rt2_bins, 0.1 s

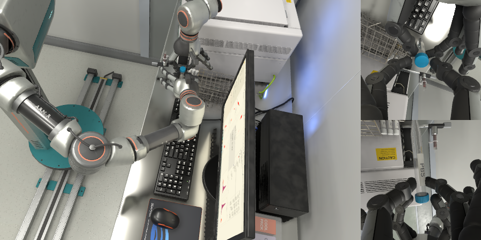R 623 -70 985, -11 92 -37, -99 -12 0, 8, tips 0 -14 144, 23 78 144, 0 11 146, -23 78 145. L 623 -61 1018, 0 -2 -100, -97 -24 0, 27, tips 0 23 145, 23 -100 132, 0 -22 147, -23 -101 130. Base. Camera 542 -752 1811, 8 50 -86, 99 2 11

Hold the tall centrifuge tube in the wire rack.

0 128 128 128 128 128 128 255 128 128 128 128 128 128 128 128 128 128 128 128 128 128 128 129 129 171 199 128 128 128 128 128 128 128 128 128 128 128 128 128 128 128
